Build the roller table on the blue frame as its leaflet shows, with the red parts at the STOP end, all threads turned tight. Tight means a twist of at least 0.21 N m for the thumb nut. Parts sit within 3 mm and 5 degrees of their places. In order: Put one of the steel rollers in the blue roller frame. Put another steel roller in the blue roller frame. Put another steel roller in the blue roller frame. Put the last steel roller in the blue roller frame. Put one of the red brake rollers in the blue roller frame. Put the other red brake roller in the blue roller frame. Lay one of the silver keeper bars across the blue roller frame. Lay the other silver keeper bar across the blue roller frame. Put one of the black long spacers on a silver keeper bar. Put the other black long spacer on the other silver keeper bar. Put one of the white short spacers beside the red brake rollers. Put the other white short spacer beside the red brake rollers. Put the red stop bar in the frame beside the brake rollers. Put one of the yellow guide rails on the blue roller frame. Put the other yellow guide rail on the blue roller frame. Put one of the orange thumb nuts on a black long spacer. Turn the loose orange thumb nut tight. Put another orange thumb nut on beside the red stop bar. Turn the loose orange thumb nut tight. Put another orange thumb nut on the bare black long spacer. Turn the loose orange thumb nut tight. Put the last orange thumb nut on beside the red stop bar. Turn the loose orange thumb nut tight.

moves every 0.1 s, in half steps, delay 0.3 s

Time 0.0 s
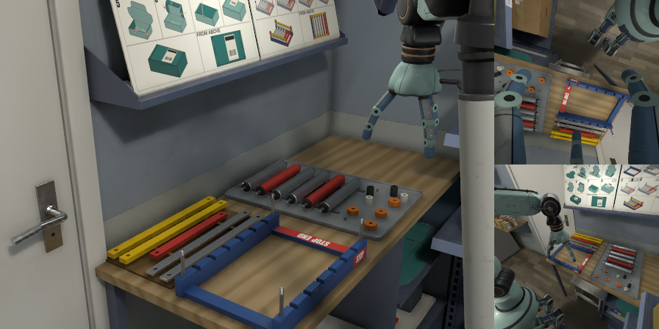C522 R579593515500600499424499435142t500418647i571541647m429541647e591521430

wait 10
R500506500
R500520500e500518500
R500536500e498536500
R502548498e498544500
R500546500e498540500
R498544502e498538502
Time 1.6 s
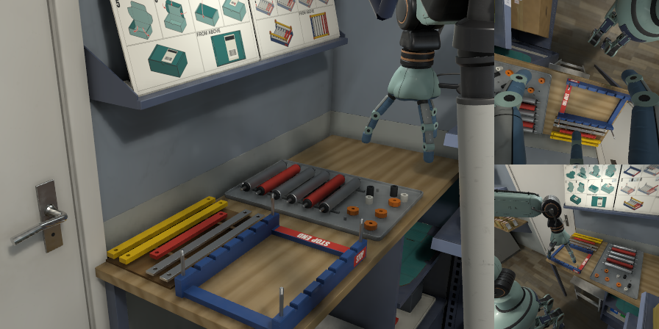C522 R579598515500600499424499435142t500418647i571541647m429541647e591525430

R500540500e498538500
R500528498e498538498
R500512500e498526498
hold
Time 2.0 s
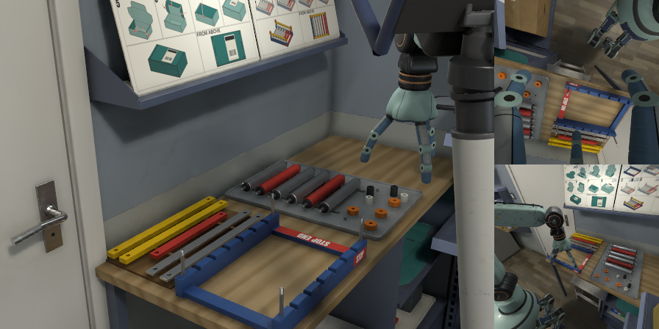C522 R579607515500600499424499435142t500418647i571541647m429541647e591531430

hold
hold
hold
hold
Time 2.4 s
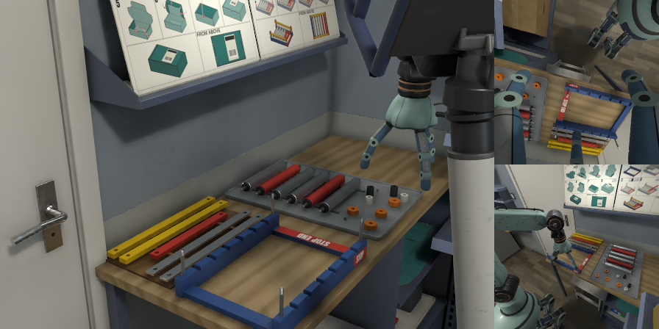C522 R579609515500600499424499435142t500418647i571541647m429541647e590537430

R500500500 B501497502
B502493506
B504489510
B506484514
B507480518
